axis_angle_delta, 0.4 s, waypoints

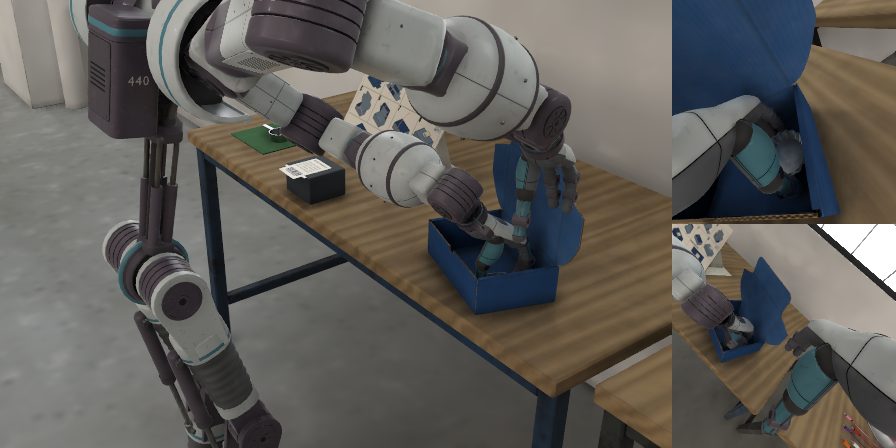R 382 -557 1107, 0 0 -100, 96 29 0, 119, tips 21 -14 151, 30 130 153, 6 131 155. L 523 -354 826, 1 0 -100, -100 8 -1, 90, tips 22 -3 153, 30 -114 154, 6 -113 154. Base. Camera -579 -1381 1741, 49 73 -47, 82 -57 -2

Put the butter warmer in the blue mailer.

right position: 0.0 0.0 0.0; thumb: 0.0 0.0 0.0; index: 0.0 0.0 0.0; middle: 0.0 0.0 -0.1
left position: 0.0 0.0 1.0; gripper: 9.5; thumb: 0.0 0.3 0.0; index: 0.0 -0.1 0.0; middle: 0.0 -0.3 0.0
base: 0.0 0.0 0.0
